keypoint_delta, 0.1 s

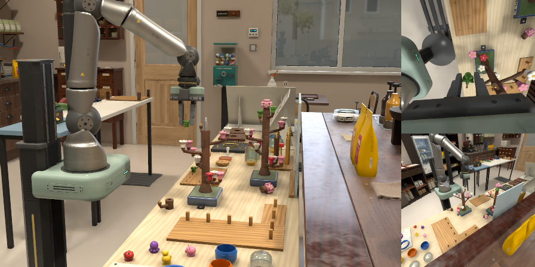R -47 272 1575, -2 99 -12, 97 -1 -24, 26. Camera 526, 0 19 98, 100 0 0

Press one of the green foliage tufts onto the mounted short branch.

R530473479524499489474499503
